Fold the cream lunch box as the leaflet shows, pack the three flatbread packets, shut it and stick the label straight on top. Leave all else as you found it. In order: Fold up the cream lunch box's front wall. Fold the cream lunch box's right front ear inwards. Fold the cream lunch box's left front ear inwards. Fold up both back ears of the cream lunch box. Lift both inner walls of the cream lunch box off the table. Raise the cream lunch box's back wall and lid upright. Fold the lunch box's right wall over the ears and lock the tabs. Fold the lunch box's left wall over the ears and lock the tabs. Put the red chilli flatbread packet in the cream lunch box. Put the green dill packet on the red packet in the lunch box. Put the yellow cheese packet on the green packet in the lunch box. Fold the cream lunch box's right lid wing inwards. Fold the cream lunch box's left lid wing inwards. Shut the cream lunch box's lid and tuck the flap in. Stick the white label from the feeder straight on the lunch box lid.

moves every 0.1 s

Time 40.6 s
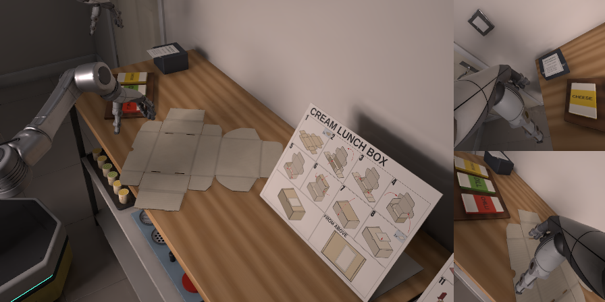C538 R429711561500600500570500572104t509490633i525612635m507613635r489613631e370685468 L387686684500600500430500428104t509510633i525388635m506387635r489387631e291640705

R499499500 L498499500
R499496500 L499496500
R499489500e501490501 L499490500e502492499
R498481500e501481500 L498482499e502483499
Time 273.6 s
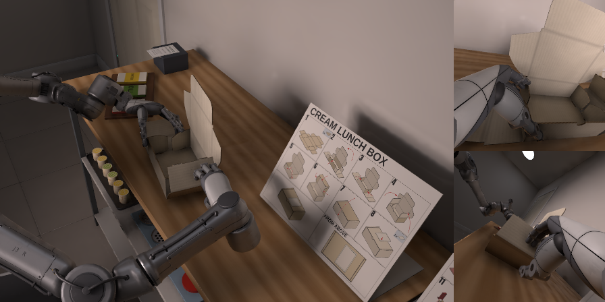C538 R488716489473566570477424561053t513516634i525586635m507585635r488586631e435703397 L454716550542564436414505449103t509508634i527388635m506389636r489394631e342714619

R488502526509500503500
R489500526506500502500t500497500i500503500m500503500r500503500
R490498522m500503500r500503500
R492496519500500500500t500497500i500503500m500504500r500503500
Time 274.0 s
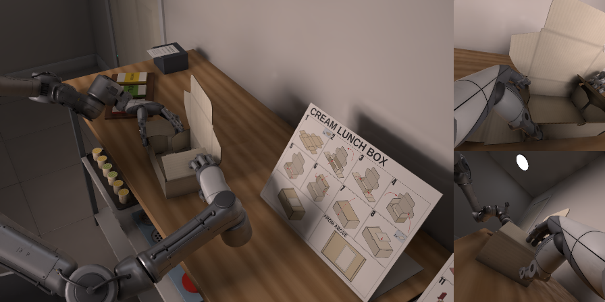C538 R484715499470558576479418554059t513513634i525589635m506589635r488589631e435708402 L454716550542564436414505449103t509507633i527388635m506389636r489394631e342714619

R492496516498500499500t499496500i500503500m500505500r500504500
R493496515497500499500t500497500r500502500
R493497515496500499500t499495500i500504500m500506500r500505500
R494498513496500498500t500498500i500502500m500503501r500502500
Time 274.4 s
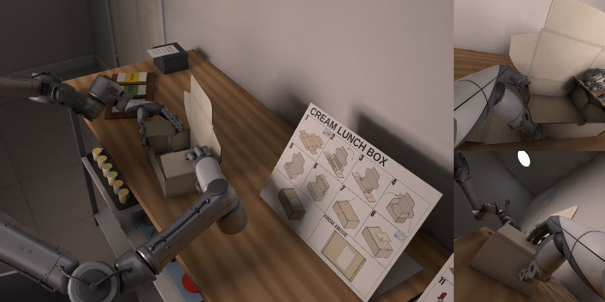C538 R481714506471561574478421557068t512509634i525592635m506594635r488593631e436708404 L454716550542564436414505449103t509507633i527388635m506389636r489394631e342714619

R496499507496500498500m500500501
R498500503496501498500t500503500i500499500m500495500r500497500
R499501501496500498500t500501500
R500501500496500498500t500507500i499496500m500499499r500495500
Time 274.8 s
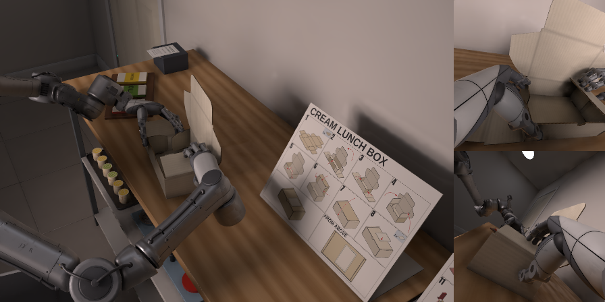C538 R480715508473566570476425562068t512509634i525593635m506593635r488592631e436706404 L454716550542564436414505449103t509507633i527388635m506389636r489394631e342714619

R500500499496500498500t500509500i499495500e504491500
R500500499496500498500t500509500i500494500m500499500r500496500
R500501500496500499500t500507500i500494500m500498500r500497500
R499501500497500499500t500505500i500494500m500497500r500496500
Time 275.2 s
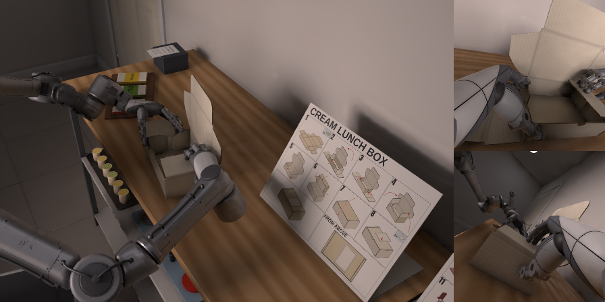C538 R481716507474571566474429566059t513516634i525588635m506592635r488588631e438703403 L454716550542564436414505449103t509508633i527388635m506389636r489394631e342714619

R499500500t499505500i500495500m500497500
Rt499505499i500495500m500497500r500497500
Rt499505499i500495500m500497500r500497500
Rt499506499m500497500r500497500
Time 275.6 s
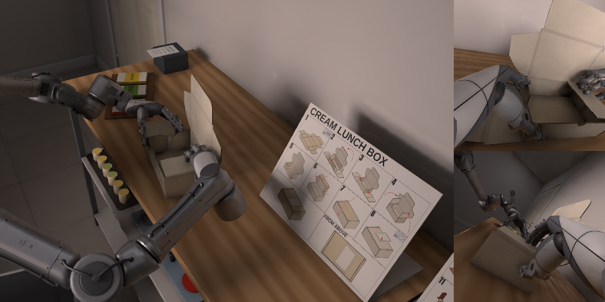C538 R481716507475572565474430567053t513518634i525585635m506589635r489584631e438702403 L454716550542564436414505449103t509508633i527388635m506389636r489394631e342714619

Rt499506500i500496500m500497500r500497500
Rt499506500i500496500
Rt499506500m500498500r500498500
R498500501498502496500t499507499i500495499m500498500r500498500
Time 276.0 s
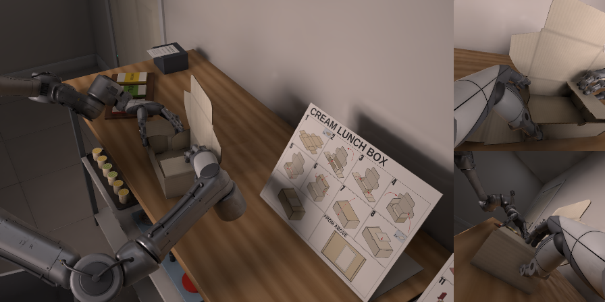C538 R481716507475572565474430567049t513519634i525583636m506586635r489581631e438702403 L454716550542564436414505449103t509508633i527388635m506389636r489394631e342714619

R497501502495505490500t498507499m500498500r500498500
R497501502493508486500t498507499m500498500r500498500
R497502502492508484500t498506499i500496500
R497503502492508484500t498506499m500498500r500499500
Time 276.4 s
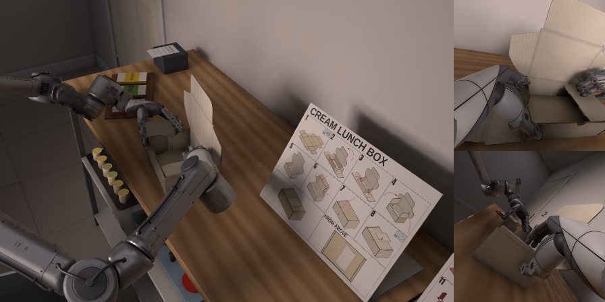C538 R481717508494580559469442575043t514522634i525580635m506583635r489579631e437699396 L454716550542564436414505449103t509507633i527388635m506389636r489394631e342714619

R497503503492508484500t497505499i500496500r500498500 Lt499504499i498498499m500497499r500490499
R498503502493507483500t497505499m500498500e500483486
R498503502493506483500t497504500i499497500r500498500
R498504502493506483500t497504500i499497500m500498500 Lm500499499
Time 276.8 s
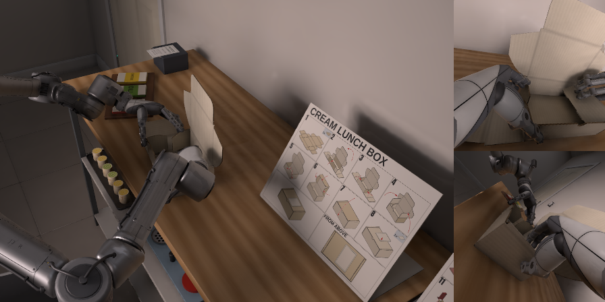C538 R481719508520585549465459584038t515526633i525578635m506581635r489577631e436692389 L454716550542564436414505449104t509512632i527388635m506386635r489385630e342714619

R498504502493505483500t496503500i500497500r500498500
R499504502492504483500t496504499i500496500m500498500r500498500
R500504502492504483500t496504499m500498500r500498500
R500504501493503483500t496505499i500496500m500498500r500498500 Lt501495501i498501500m500503501r500510501
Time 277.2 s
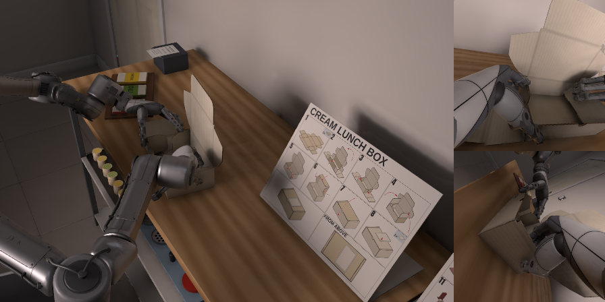C538 R482720508543582538463477590033t515528633i525575635m506579635r489574631e436689387 L454716550542564436414505449104t508512632i527388635m506386634r489384630e342714619

R500504501494503483500t496506499i500496500m500498500r500498500 Lt500497501i498500500r500505501
R500504500496503484500t495507498i500496499m500497499 Lt500496501i498501500r500508501
R500504500497502484500t495508498i500495499m500497500r500498500
R501504499498502485500t495508498i500495499m500497500r500498500
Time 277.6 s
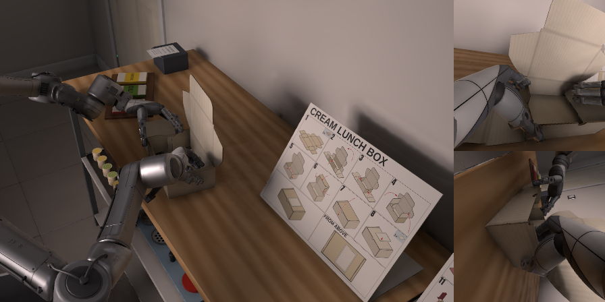C538 R483721508562572531463492593027t516531633i525572635m506576634r489572631e435695388 L454716550542564436414505449104t509509633i527390636m506389635r489393631e342714619

R501503498500501486500t495508498i500495499
R501503498501501486500t494509498i499494499m500497500
R502504497501501486500t494510497i499493498m500497499r500498500
R502503497500501490500t494510497i499491498m500497499
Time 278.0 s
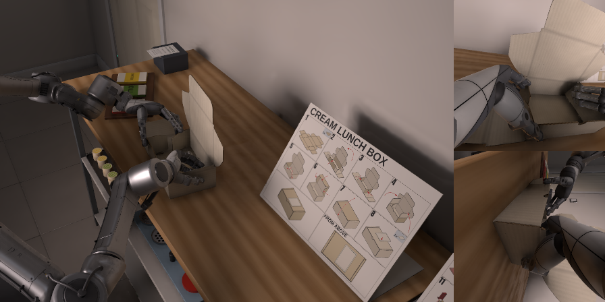C538 R483722508575558531463498593022t516534633i525571635m506573634r489570631e431703387 L454716550542564436414505449103t509509633i527391636m506389635r489394631e342714618

R502502498500501495500t494511497i499490498m500497499r500498500
Rt494511497
Rt494513496i499489498m500498500r500499500
Rt494515495i499488497m500498500r500498500
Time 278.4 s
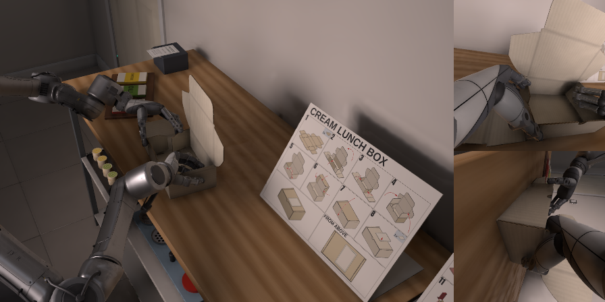C538 R484722508578555531464499593019t516535633i525571635m506570634r489568631e430706387 L454716550542564436414505449102t509508633i527391636m506389635r489394631e342714618

Rt494516495i499487497m500497500
Rt493517494i498487496
Rt493518494i498486496m500497500r500499500
Rt494520493i498485495m500497499r500499500
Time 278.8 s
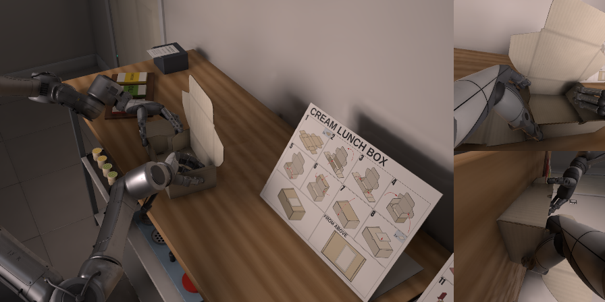C538 R484722507578554531464499593016t516536633i526570635m506567634r489567631e429706387 L454716550542564436414505449102t509508633i527391636m506389635r489394631e342714618

Rt493521492i498484495
Rt494522492i497483495m500497499r500498500
Rt493522492
Rt493522491
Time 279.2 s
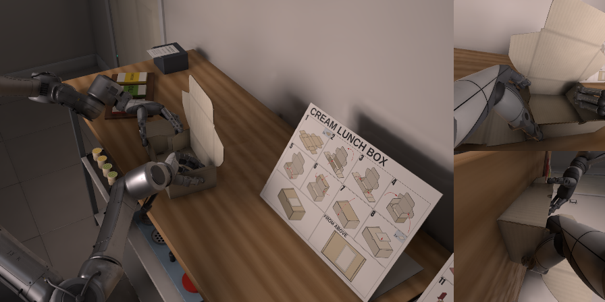C538 R484722507578554531464499593014t516537633i526569635m506565633r489564631e429706387 L454716550542564436414505449102t509508633i527391636m506389635r489394631e342714618

Rt492522491r500499500
R502504500499499500500t491519493i498484495
R502508501499497500500t492517494i498485496m500499500
R502511502500496500500t492517494i498487496
R502514503500497501500t492517494m500501500 L500502500
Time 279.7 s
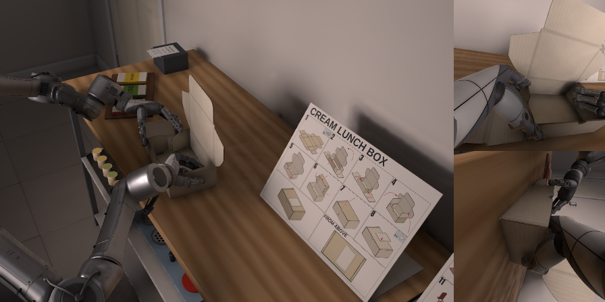C538 R484723508577554533461500592013t516536633i526565635m506564633r489564631e430705387 L454716550542564436414505449102t509508633i526391636m506389635r489394631e342714618

R503515503499498501500t493517494i499493498
R503516502t502519494i498493498
R504516502t502519494i498495498 Lt499503499i498495498m500497499r500490499
Rt502519494
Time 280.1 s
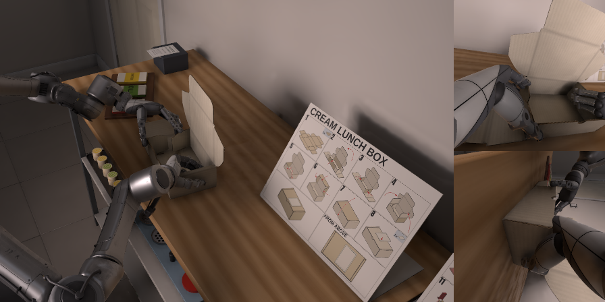C538 R484724508576556534459500591013t516534634i524561633m506565633r489564631e431703387 L453716550542564436414505449103t509508633i526391636m506388635r489392631e342714618

Rt502519494 Li498497499m500501500r500496500
Rt502519494i500496499 Lt500502499i498496498m500499500r500499500
Rt502519494 Lt500502499i498494497r500499499
Rt502519494 Li498494497
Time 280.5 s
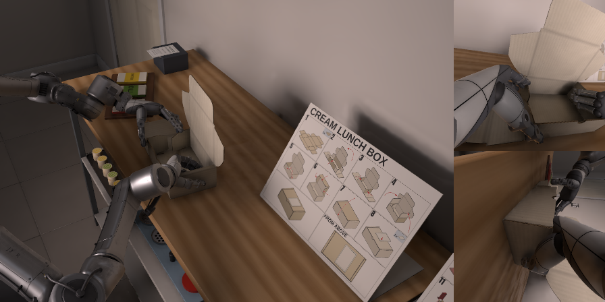C538 R484725508575557533460501592013t516534634i524560633m506565633r489564631e431703387 L453716550542564436414505449104t509511632i526389635m506386635r489386631e342714618

Rt502519494 Li498493497
Rt502519494 Li497493496
Rt502519494 Li497493496
Rt502519494 Li497491495
